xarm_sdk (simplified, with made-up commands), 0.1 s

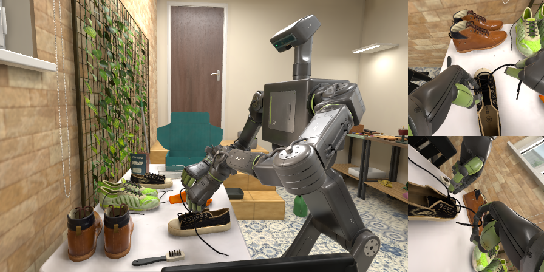R 430 -124 110, 52 -8 -85, 67 65 35, 0, tips 18 36 106, 22 49 107, 7 45 62, -10 43 56, -22 42 51. L 413 -9 96, -12 -42 -90, -96 -16 21, 5, tips 15 -32 125, 15 -61 125, 6 -44 74, -10 -40 66, -22 -39 59. Base. Camera 643 811 467, -29 -95 -13, -96 29 2
right.set_servo_cartesian([429.6, -123.7, 109.7, 157.5, 23.2, 124.9])
right.set_gripper_position(0)
right.move_thumb(17.6, 35.6, 106.0)
right.move_index(21.9, 48.9, 107.0)
right.move_middle(6.6, 45.0, 62.4)
right.move_ring(-10.2, 43.4, 55.8)
right.move_little(-21.8, 41.8, 51.0)
left.set_servo_cartesian([412.9, -8.9, 96.1, 166.9, -22.8, -75.5])
left.set_gripper_position(45)
left.move_thumb(15.2, -32.3, 124.5)
left.move_index(15.4, -61.3, 125.2)
left.move_middle(6.4, -43.5, 74.0)
left.move_ring(-10.1, -39.7, 66.3)
left.move_little(-21.6, -39.2, 59.4)
base.move(0.0, 0.0, 0.0)

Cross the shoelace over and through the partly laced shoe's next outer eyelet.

right.set_servo_cartesian([426.0, -120.5, 96.2, 155.8, 24.5, 114.2])
right.move_thumb(18.5, 42.5, 103.0)
right.move_index(20.5, 43.1, 103.2)
right.move_middle(6.5, 44.8, 63.1)
right.move_ring(-10.3, 43.7, 55.6)
right.move_little(-21.2, 41.1, 51.3)
left.set_servo_cartesian([412.2, -7.7, 96.4, 166.9, -22.9, -75.4])
left.set_gripper_position(44)
left.move_thumb(15.1, -32.5, 124.5)
left.move_index(15.5, -62.0, 125.2)
left.move_middle(6.4, -43.5, 74.1)
left.move_ring(-10.1, -39.7, 65.8)
left.move_little(-21.4, -39.3, 59.3)
base.move(-0.2, -0.1, 0.0)
